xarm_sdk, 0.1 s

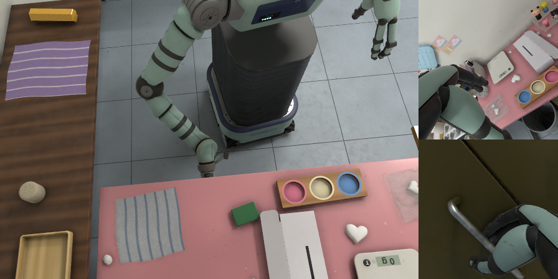R 556 -340 137, 42 -7 -91, 89 -15 42, 27, tips 13 20 105, 18 60 105, 4 59 106. L 467 15 826, 0 0 -100, -100 0 0, 81, tips 13 10 103, 18 -89 104, 3 -90 105. Base. Camera 817 -372 1364, -37 6 -93, 25 97 -4
right.set_servo_cartesian([555.9, -340.5, 136.8, 154.9, 0.0, 80.4])
right.set_gripper_position(285)
right.move_thumb(12.9, 19.8, 104.7)
right.move_index(17.7, 59.9, 105.3)
right.move_middle(3.6, 59.0, 105.5)
left.set_servo_cartesian([467.5, 14.8, 826.4, 179.8, -0.1, -89.9])
left.set_gripper_position(850)
left.move_thumb(12.7, 10.3, 103.3)
left.move_index(17.8, -89.0, 104.3)
left.move_middle(3.4, -89.5, 105.2)
base.move(0.0, 0.0, 0.0)

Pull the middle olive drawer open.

right.set_servo_cartesian([554.6, -340.9, 136.7, 155.0, 0.0, 80.3])
right.set_gripper_position(191)
right.move_thumb(12.9, 24.8, 104.7)
right.move_index(17.7, 54.9, 105.3)
right.move_middle(3.6, 53.0, 105.5)
left.set_servo_cartesian([467.3, 14.8, 826.5, 179.8, -0.1, -89.9])
base.move(0.0, 0.2, 0.0)
